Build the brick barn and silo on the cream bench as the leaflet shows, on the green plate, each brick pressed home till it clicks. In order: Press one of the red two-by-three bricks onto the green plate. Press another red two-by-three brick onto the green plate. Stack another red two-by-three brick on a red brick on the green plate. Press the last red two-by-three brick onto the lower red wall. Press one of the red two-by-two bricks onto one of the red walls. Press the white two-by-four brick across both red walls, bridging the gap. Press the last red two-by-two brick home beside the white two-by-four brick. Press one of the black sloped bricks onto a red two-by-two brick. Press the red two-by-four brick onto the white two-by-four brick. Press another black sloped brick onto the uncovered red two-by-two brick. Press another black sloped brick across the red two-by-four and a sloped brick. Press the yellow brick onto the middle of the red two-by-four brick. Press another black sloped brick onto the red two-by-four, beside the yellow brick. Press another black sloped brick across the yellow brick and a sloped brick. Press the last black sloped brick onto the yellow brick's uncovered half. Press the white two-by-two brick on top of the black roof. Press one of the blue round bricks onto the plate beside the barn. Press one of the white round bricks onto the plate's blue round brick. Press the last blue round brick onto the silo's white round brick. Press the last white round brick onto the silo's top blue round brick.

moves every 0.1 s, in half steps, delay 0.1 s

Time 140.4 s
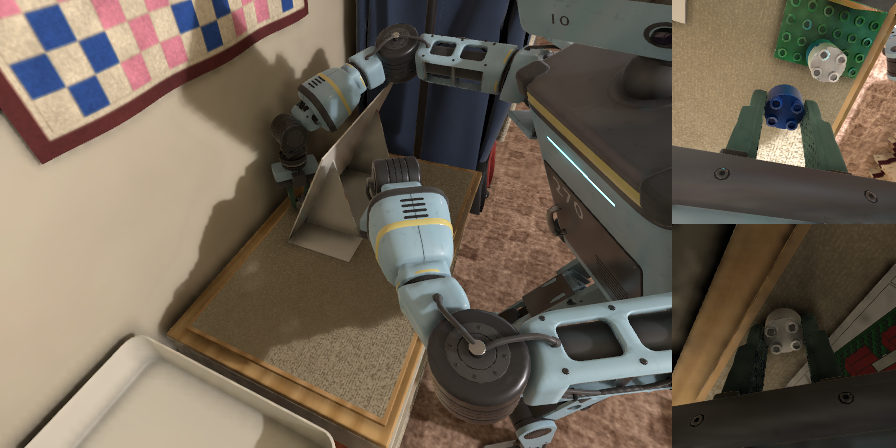C544 R466666438500600500594500533030e532580466 L519650367500600500591500458030e531600292

L533502514
L516502506
hold
hold
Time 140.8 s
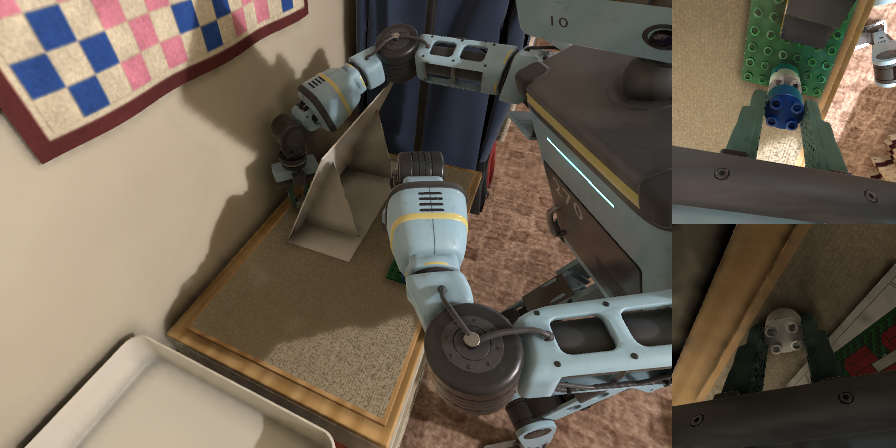C544 R466666438500600500594500533030e532580466 L529650371500600501590500456030e531602294

L498500501
L498502501
L498510501497502499500
L500520500
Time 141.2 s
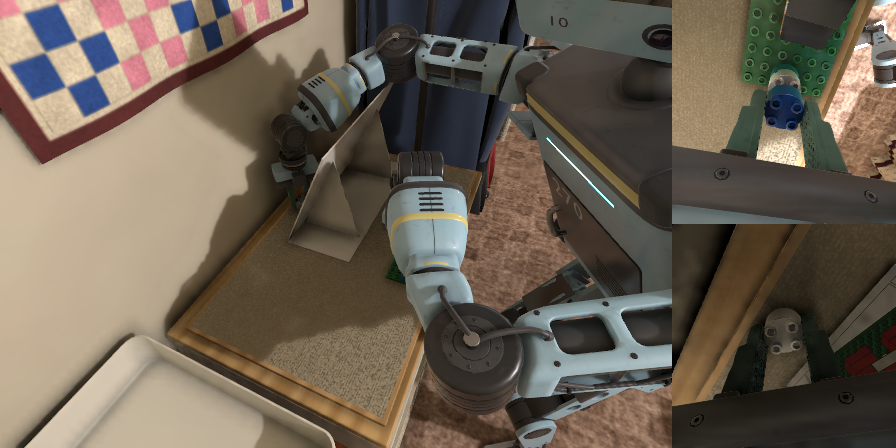C544 R466666438500600500594500533030e532580466 L529650371500600500590500456030e531602294

L500520500498502501500
L497516499
L500508500
L504502500
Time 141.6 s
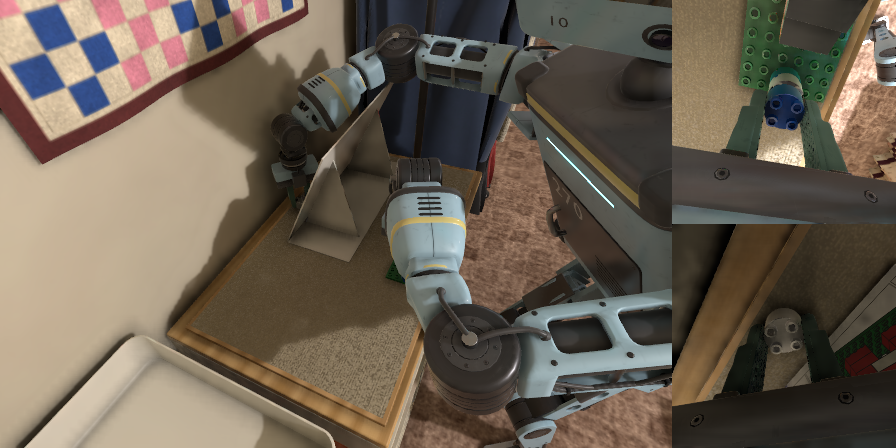C544 R466666438500600500594500533030e532580466 L529654371500600499589500455030e531603295

L501504502
L497504503
L496512502
L498520501
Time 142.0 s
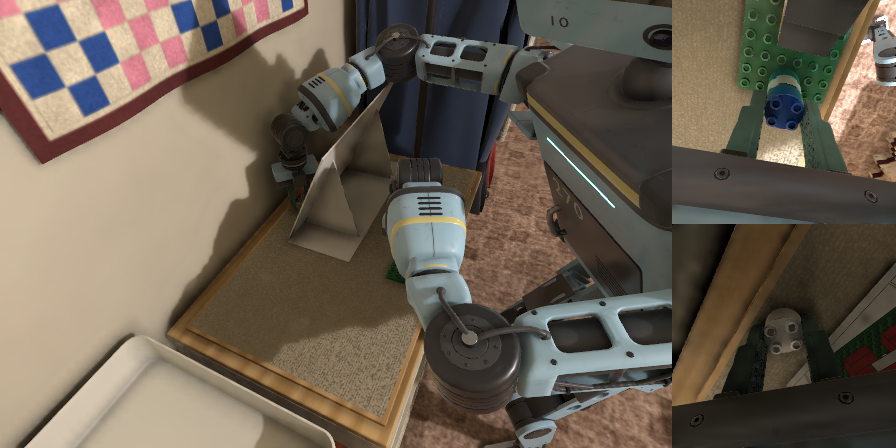C544 R466666438500600500594500533030e532580466 L529654371500600499589499455030e531603295

L498526501
L497528499
hold
hold
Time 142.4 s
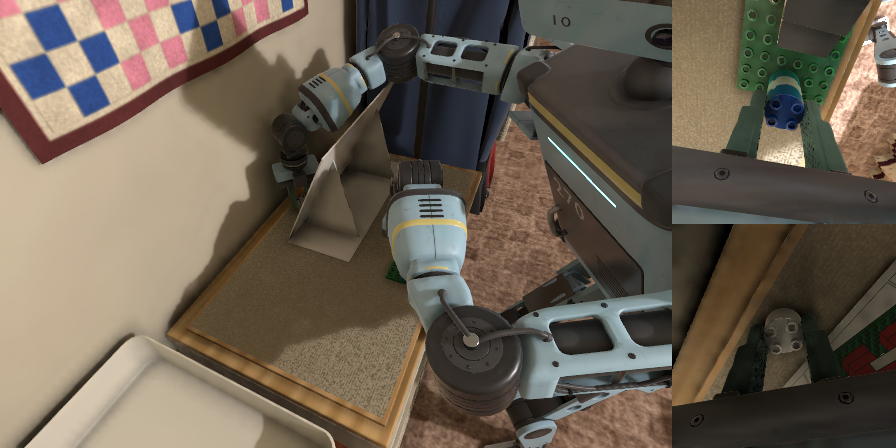C544 R467666438500600500594500533030e532580466 L529655371500600500589500455030e532604295

L498514501
L498504501499500498512
L498500501
L498500501500500500500
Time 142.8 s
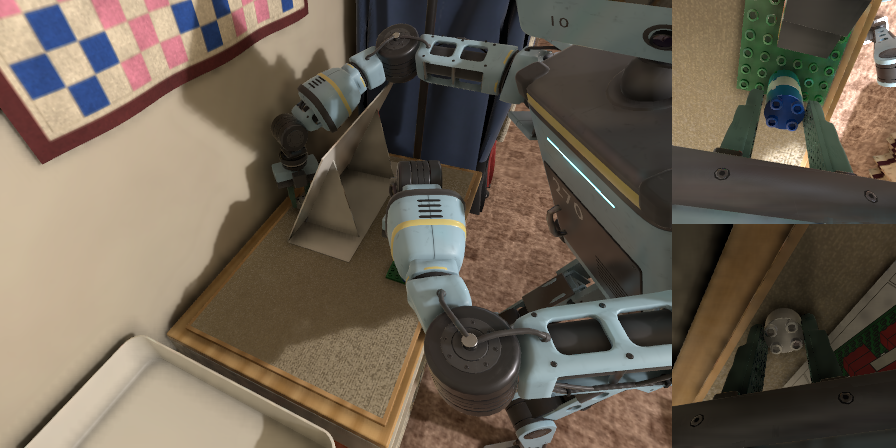C544 R466666438500600500594500533030e532580466 L529655372500600499589499455042e531604295

hold
hold
hold
R494488487500496500500 L498484496
R486474469500490500500 L498470490
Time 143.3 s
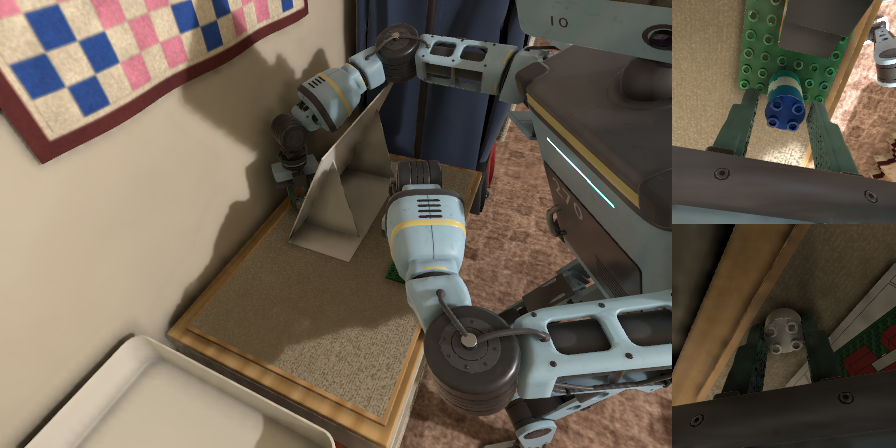C544 R466666438500600500594500533030e532580466 L529655372500600499589499455042e531604295

R475450439500480500500e478476457 L494462468
R467434416500470500500 L493462440500500500504
R464422400500460500500 L497472411
R468424396500454500500 L508490391
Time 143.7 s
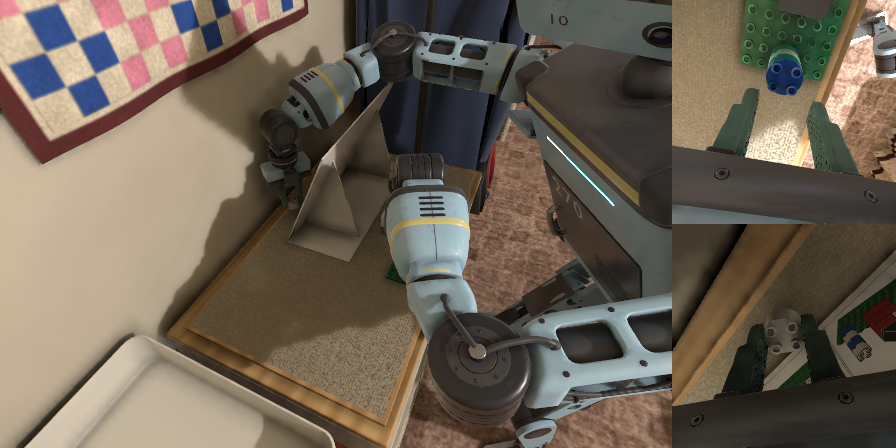C544 R461656427500600500589500546030e528576458 L528648365500600499589500455046e531600288

R472422394500450500500 L514506384e531500383
R476422394500444500500 L516520390500500500500e538504391
R482424392500434500500 L515530408e540510409
R492426390500426500500 L512534429
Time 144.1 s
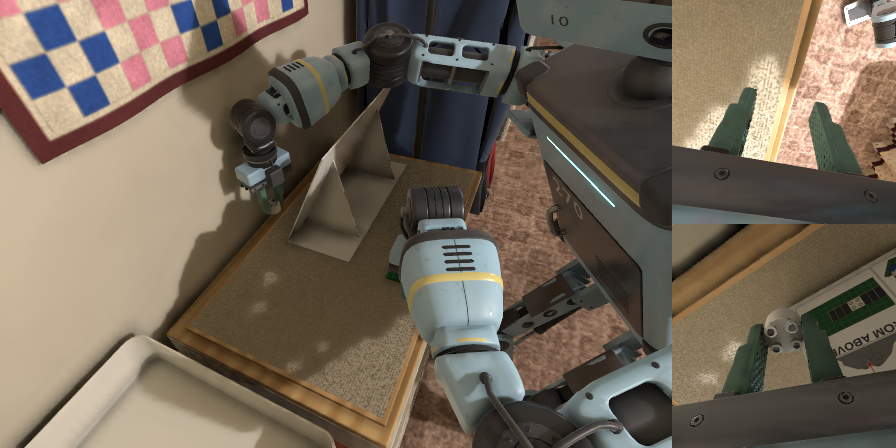C544 R455640405500600500565500576030e522572441 L530648341500600500589500455046e537600265

R509430393501416502500e496472423 L505528454
R525440399501408502500e505466438 L504520474
R547456411500404500500 L501510488
R570476427499406498500
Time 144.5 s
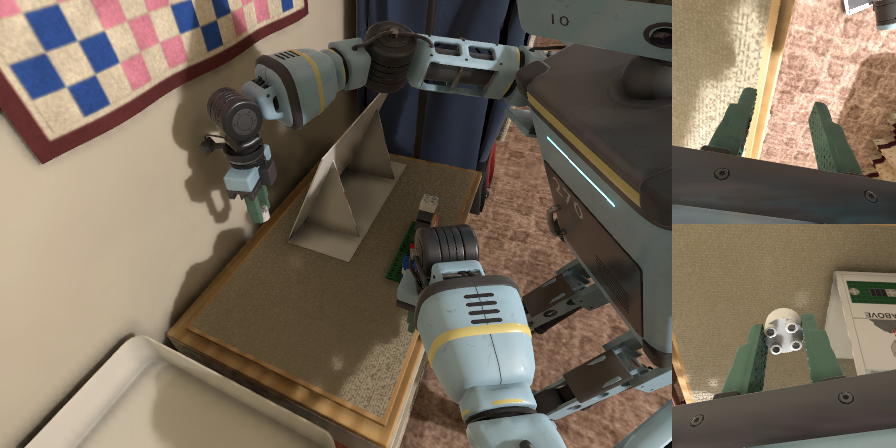C544 R456625381499600500510500600030e521566424 L531654330500600500589500455046e543603254

R588492447500414500500
R599508466500424500500e507478545
R609522479499432498500
R620534490499440498500
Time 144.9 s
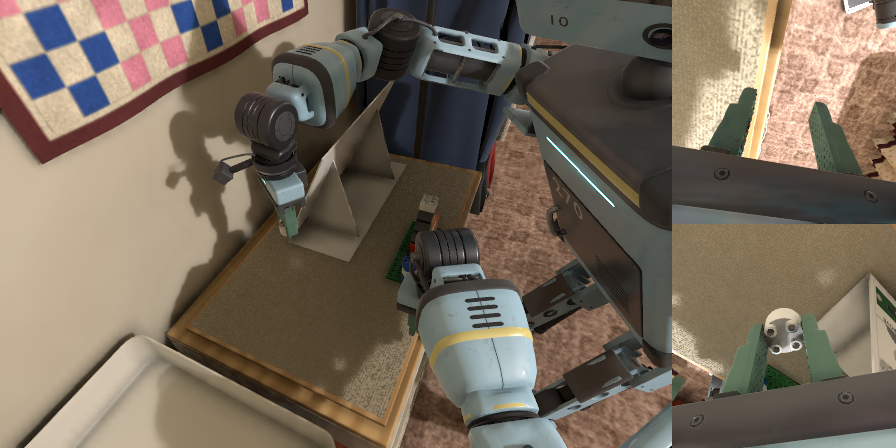C544 R473622369499600500448499585030e522562429 L531654330500600500589500455046e543603254

R624548499499450498500e508502551
R623552506499460498500
R623554510501468497500
R622554513499474498500e504510529
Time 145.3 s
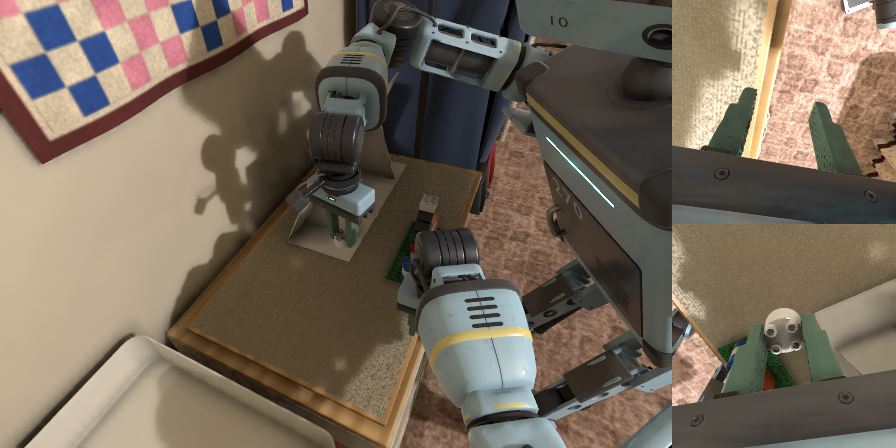C544 R496630367499600499421500562030e524561440 L531654330500600500589500455046e543603254

R612554515500482500500e503508521
R598548513500490500500e500510509
R573538511501494497500e497514503
R547524507e497510499
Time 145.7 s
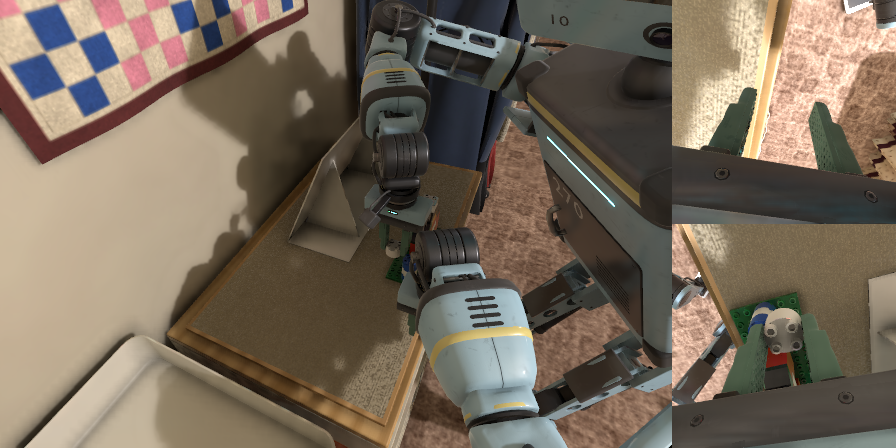C544 R524642370499600499412500547030e525563445 L532654330500600500589500455046e543603254

R524514505e499502498
Re500498500
hold
hold
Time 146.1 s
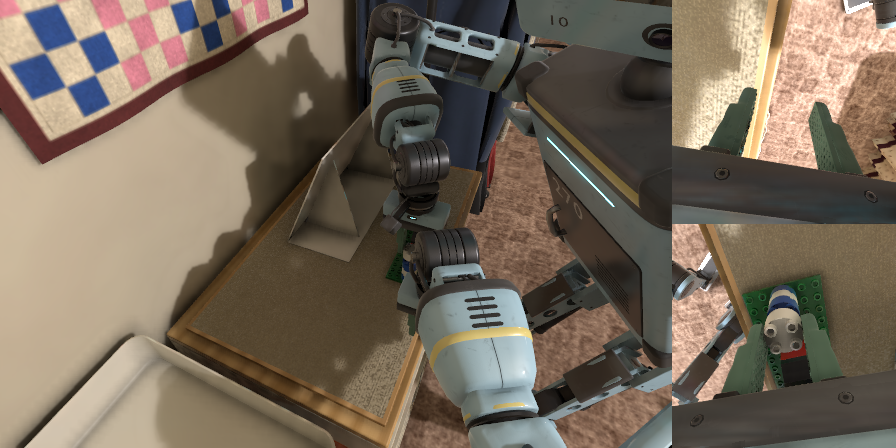C544 R530645371500600499411501546030e524564444 L532654330500600500589500455046e543603254

R500502500
R502508499500498500500
R502516499
R500518500502498499500
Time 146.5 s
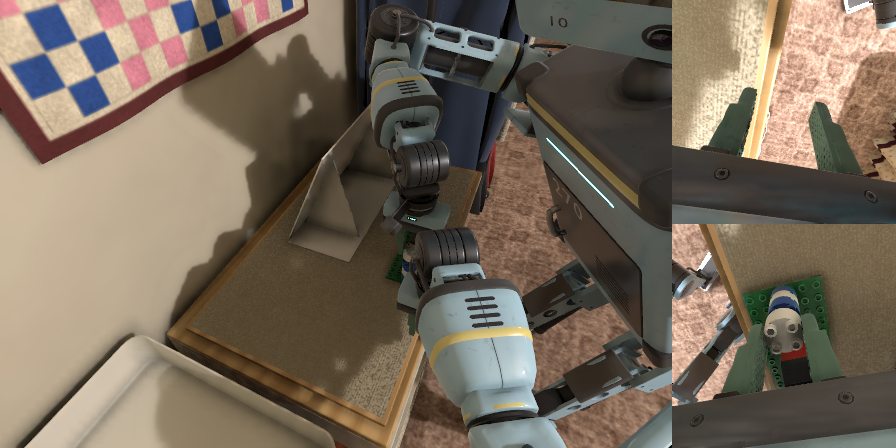C544 R530646371500600499411501545030e524565444 L531654330500600500589500455046e543603254

R498514501
R500508500
R504504500
R501502502
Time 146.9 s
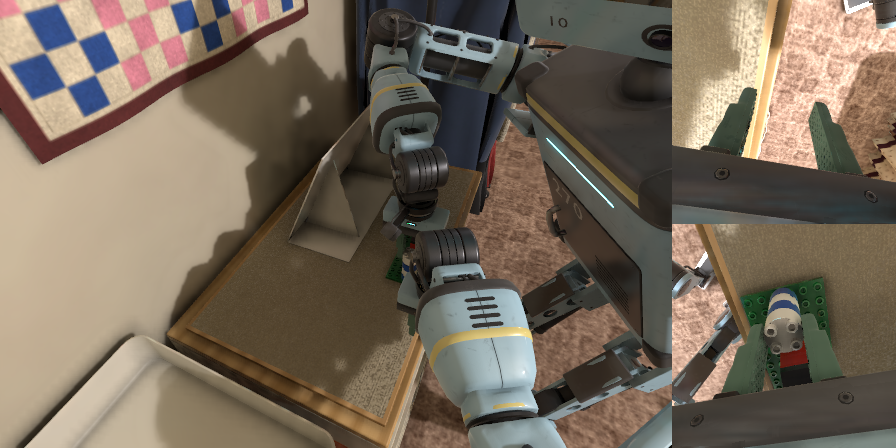C544 R530649371500600500410500544030e523566443 L531654330500600500589500455046e543603254

R497504503
R496512502
R500520500
R500524500
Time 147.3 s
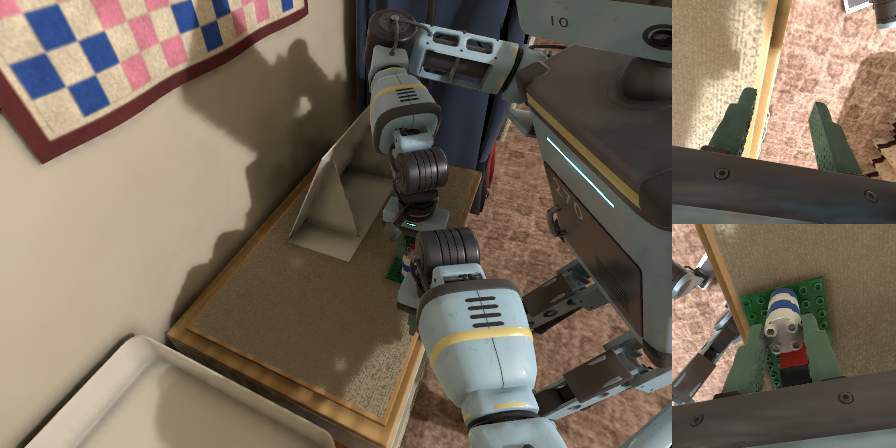C544 R530649371501600499410501544030e523567444 L532654330500600500589500455046e543603254

R500528500
hold
R500528500
hold
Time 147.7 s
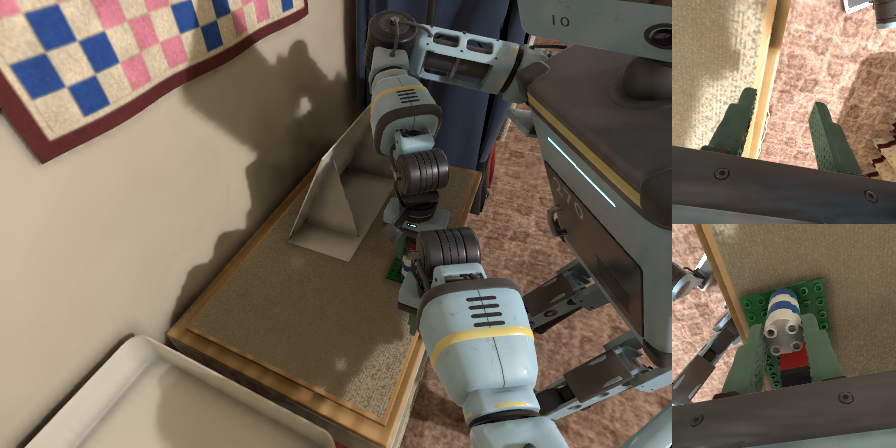C544 R530650371500600499410500544031e523568444 L532654330500600500589500455046e543603254

hold
R500514500
R500502500499500498512
R500500500
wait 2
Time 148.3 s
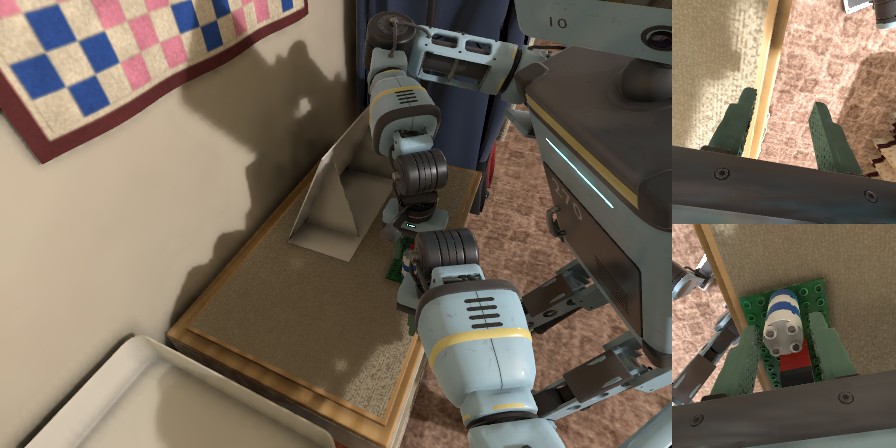C544 R530650371501600499410501544042e523568444 L531654330500600500589500455046e543603254

R500496500
R500482500
R500462500
R500432500e513458509
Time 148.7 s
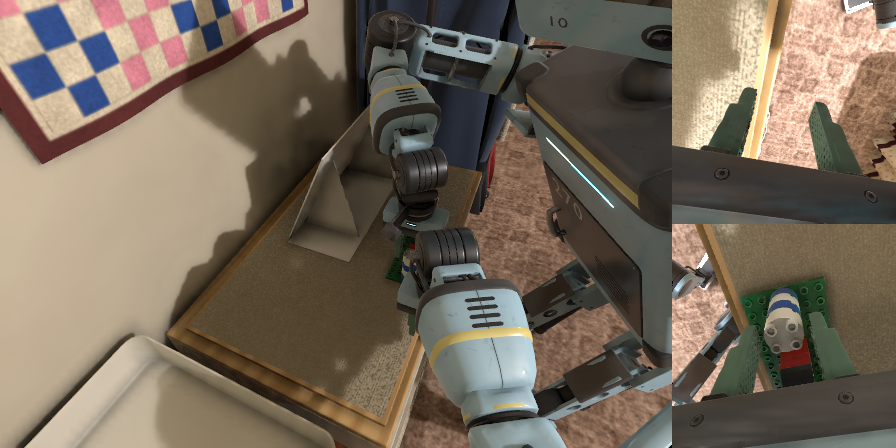C544 R530648371501600499410501544042e524567444 L531654330500600500589500455046e543603254

R502408499500500500518e519442509
R502404499
R502418499
R500442500
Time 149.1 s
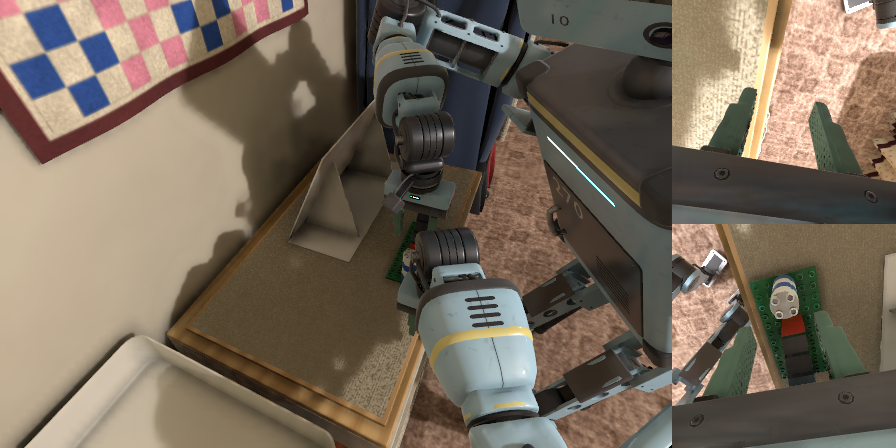C544 R531631371500600499410501544058e527557447 L532654330500600500589500455046e543603254

R500464500
R500484500501500502500
R500496500
R500500500
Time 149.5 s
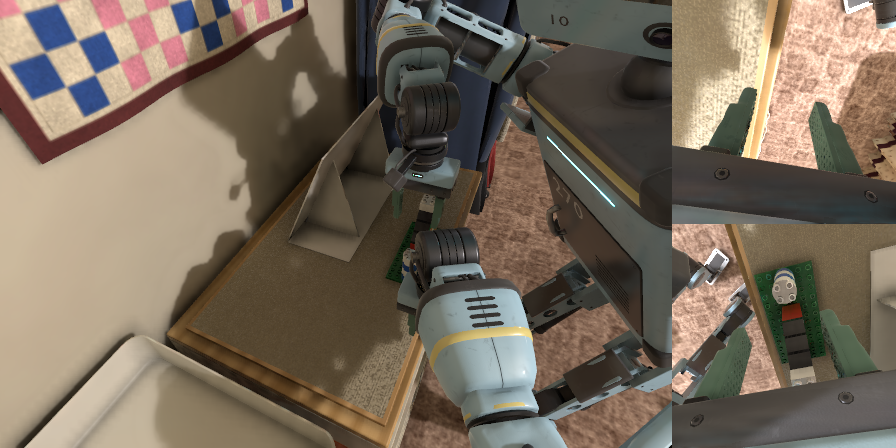C544 R531622371500600499410500544060e529553448 L531654330500600500589500455046e543603254

hold
hold
hold
hold
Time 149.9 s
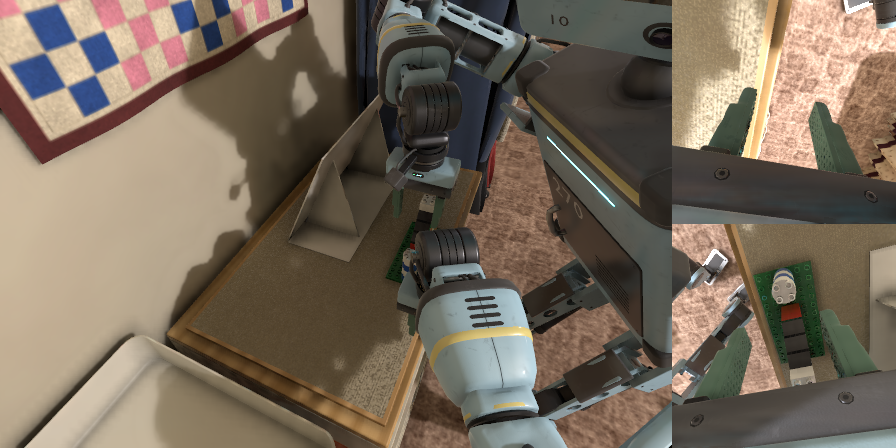C544 R531622371499600500410500544060e529553447 L531654330500600500589500455046e543603254

hold
hold
hold
hold
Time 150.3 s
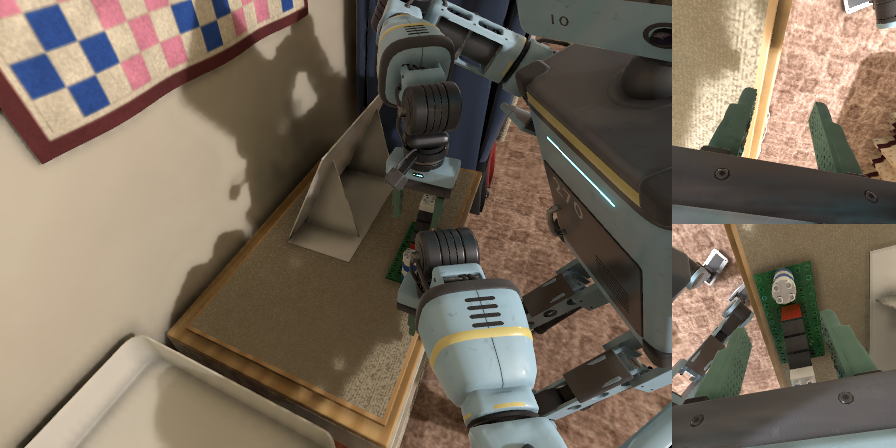C544 R531622371499600500410500544060e529553447 L531654330500600500589500455046e543603254

done
